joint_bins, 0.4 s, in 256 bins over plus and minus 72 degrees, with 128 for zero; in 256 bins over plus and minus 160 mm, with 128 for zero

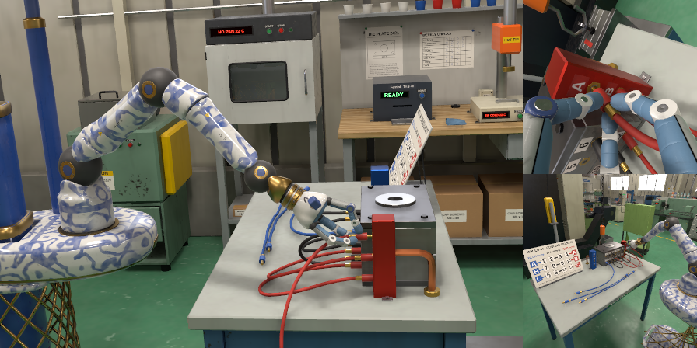R joints 23 47 -2 88 -40 -15 -146, 740 -269 981, 81 -20 -55, -54 11 -84, 10, tips 0 -17 142, 9 4 143, -10 6 143. Torso joints 557. Base. Camera 605 -1731 1525, -4 97 -26, 100 3 -6

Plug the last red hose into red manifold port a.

128 129 129 127 127 129 128 21 128 130 128 126 126 126 131 126 125 128 128 128 128
